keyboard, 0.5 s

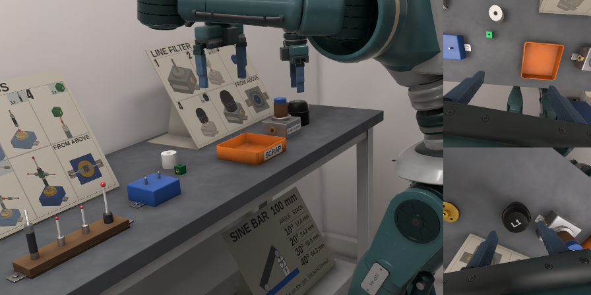R 195 312 1552, -1 100 0, 8 0 -100, 71. L -14 215 1228, 0 100 0, 73 0 69, 110. Base. Camera 428, -2 30 95, 100 8 0

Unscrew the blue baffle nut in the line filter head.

R> a21 r21 s36 e56 x10
